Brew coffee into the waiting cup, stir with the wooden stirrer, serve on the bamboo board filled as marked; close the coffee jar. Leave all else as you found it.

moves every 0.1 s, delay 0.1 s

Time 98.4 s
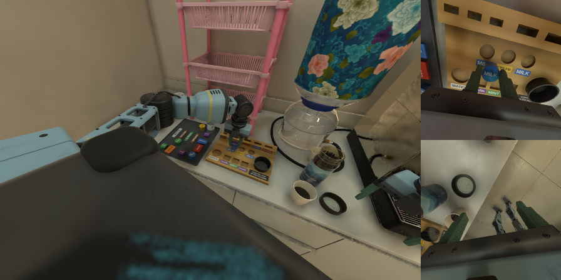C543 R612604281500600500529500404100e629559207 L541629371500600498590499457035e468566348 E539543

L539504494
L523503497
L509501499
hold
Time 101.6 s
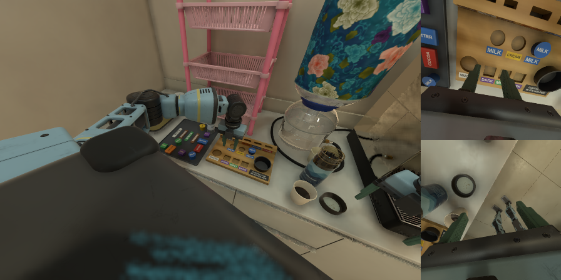C543 R612604281500600500529500404100e629559207 L514624367501600501591500458048e439562350 E539543

L444502495e448494489
L445503495
L445504495499499501500
L453503496
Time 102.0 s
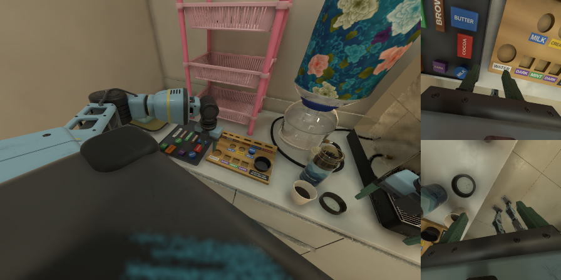C543 R612604282500600500529500404100e629559208 L489626365500600500591500458048e416560344 E539543

L465502498
L479502499
L492501499
L499500500
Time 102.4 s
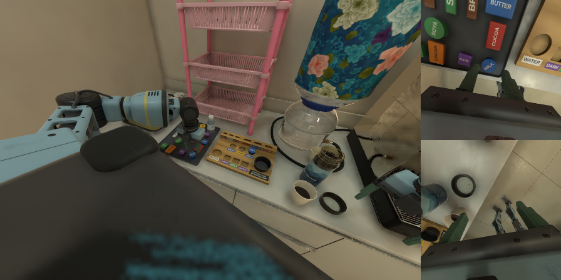C543 R612604282500600500529500404100e629559208 L479626364500600500591500459048e408559339 E539543

hold
hold
L499510499
L499520499
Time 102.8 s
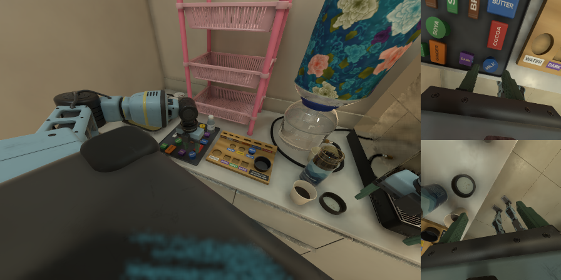C543 R612604282500600500529500404100e629559208 L479627364500600500591500459048e408559339 E539543

L499523499
L500520500
L500512500
L500503500500500500497
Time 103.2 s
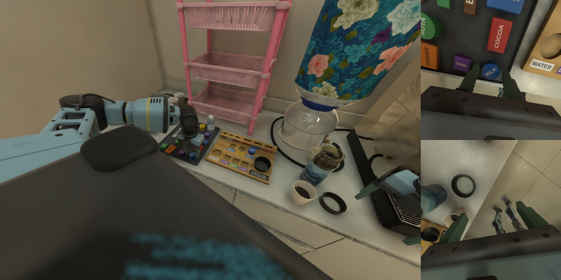C543 R612604281500600500529500404100e629559207 L479636364500600500591500459048e409562340 E539543

hold
L500500500500500500497
hold
L500500500500500500497
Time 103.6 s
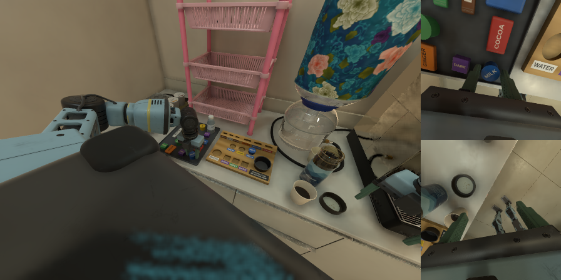C543 R612604282500600500529500404100e629559208 L479636364500600500591500459042e409562340 E539543

hold
L500500500500500500497
hold
L500500500500500500497
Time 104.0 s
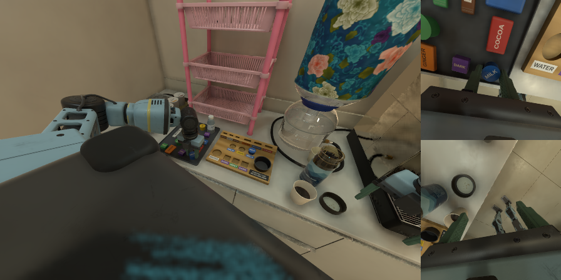C543 R612604282500600500529500404100e629559208 L479636364500600500591500459036e409562340 E539543

hold
L500498500
L500490500
L502482501
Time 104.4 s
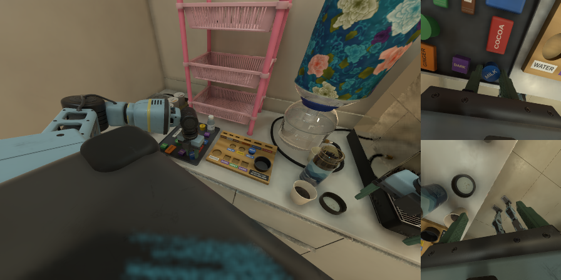C543 R612604281500600500529500404100e629559208 L479635364500600500591500459035e409561340 E539543

L514478505
L529479510
L545488515e539501519
L554497517500501500500e550503520
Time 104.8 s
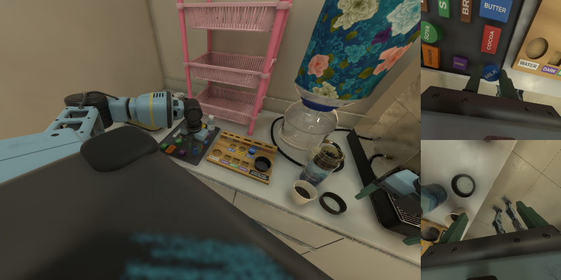C543 R612604281500600500529500404100e629559208 L491626368500600500591500459035e419561345 E539543

L558502519e555506517
L558503519e557507512
L556507518500501499500e558507508
L554508518
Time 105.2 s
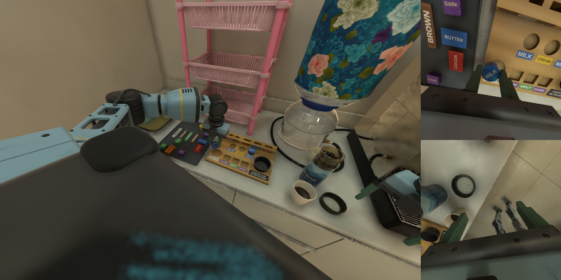C543 R612604281500600500529500404100e629559207 L513627375500600499591500458035e444563350 E539543

L544508514
L532506510
L516503506
hold
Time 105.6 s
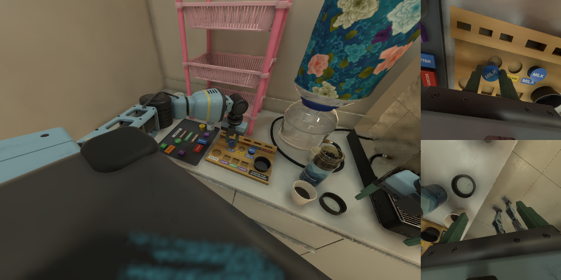C543 R612604281500600500529500404100e629559207 L530630380501600499590499457035e460565349 E539543

hold
hold
L500505500501501500500
L501508501
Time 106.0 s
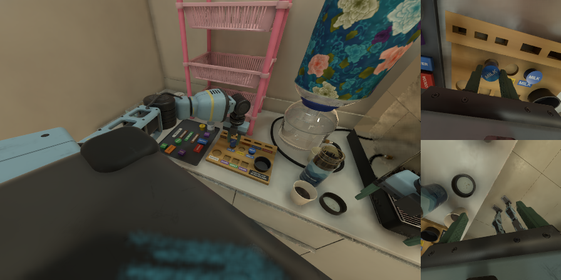C543 R612604281500600500529500404100e629559207 L530631380501600500590499457035e460566349 E539543

L501509501501501500500
L500508501
L499508500
L500507500
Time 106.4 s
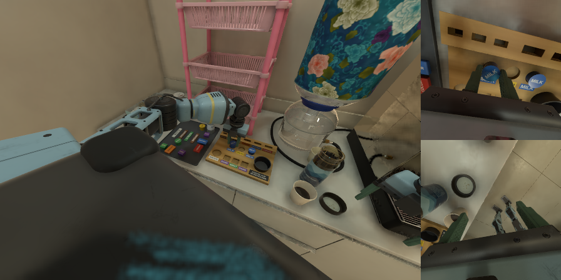C543 R612604281500600500529500404100e629559207 L530634381501600501590499456035e461568349 E539543

L500504500
L500502500
hold
hold
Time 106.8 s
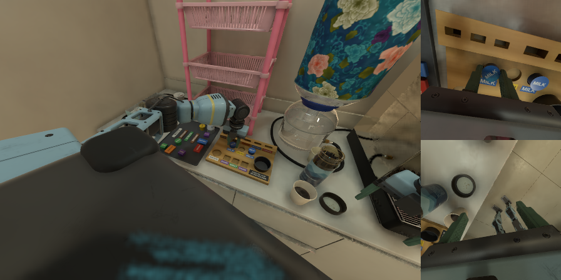C543 R612604281500600500529500404100e629559207 L530635381501600501590499456035e461568349 E539543

L500502500500500500507
hold
L500500500
hold
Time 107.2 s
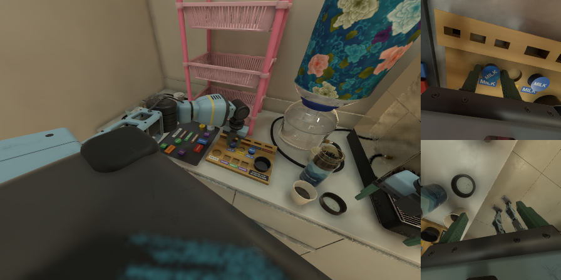C543 R612604281500600500529500404100e629559207 L530636380501600501590499456042e461568349 E539543

L500494500
L500486500
L492479499
L479477496
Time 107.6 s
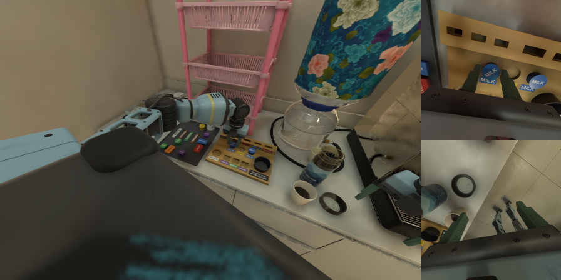C543 R612604281500600500529500404100e629559207 L530631380501600501590499456042e459566349 E539543

L463481494e459487503
L449489491499501500500e448489500
L443495490
L441500489499501501500
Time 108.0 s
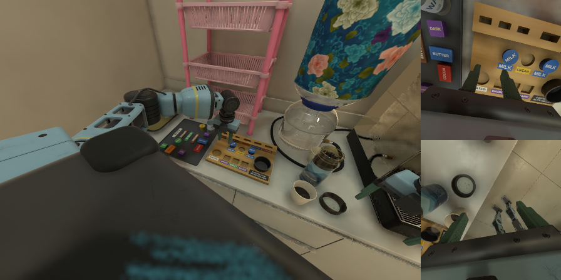C543 R612604281500600500529500404100e629559207 L512625378501600501589499455042e437562350 E539543

L441501489
L441502489499501500500
L441503489499502500500
L442504490
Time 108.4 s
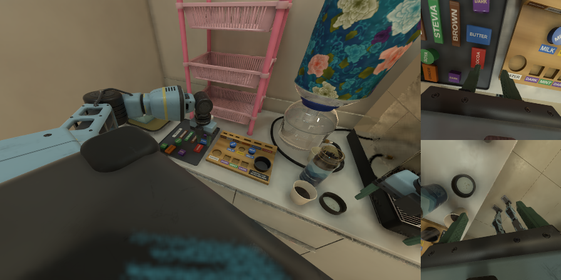C543 R612604281500600500529500404100e629559207 L486625373501600501589499454042e413560342 E538543

L449505491500501501500
L462504493
L477502495
L491501498
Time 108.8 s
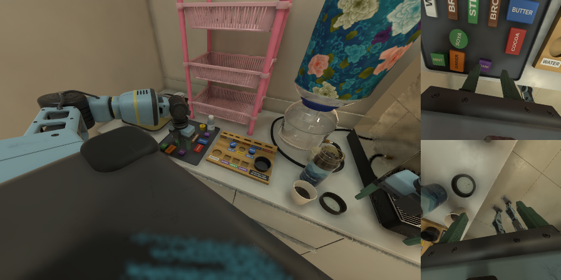C543 R612604281500600500529500404100e629559207 L466627369501600501588500453042e399557334 E539543

hold
hold
hold
L499510501499500500500
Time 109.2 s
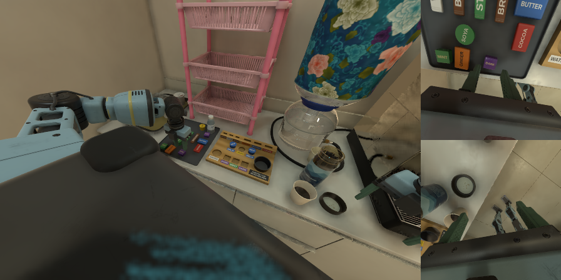C543 R612604281500600500529500404100e629559207 L465627369500600501588500452042e399557333 E539543

L499519502
L499522501499500501500
L500519500
L500511500
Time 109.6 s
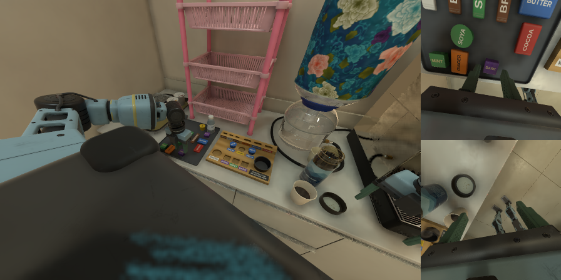C543 R612604281500600500529500404100e629559207 L465635369499600499588500452042e401559335 E539543

hold
hold
L500500500500500500497
hold
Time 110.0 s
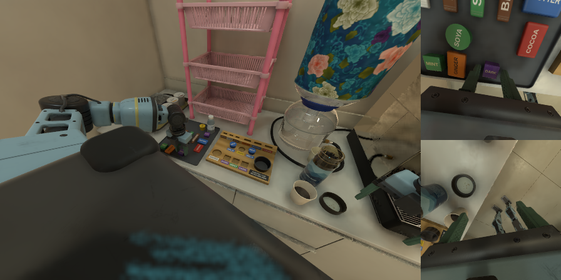C543 R612604281500600500529500404100e629559207 L465636370500600500588500453039e401559335 E539543

L500500500500500500497
hold
L500500500500500500497
hold
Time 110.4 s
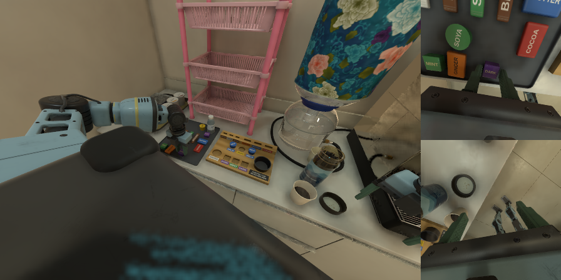C543 R612604281500600500529500404100e629559207 L465636370500600500588500453033e401559335 E539543

L500500500500500500497
hold
L500500500500500500497
hold
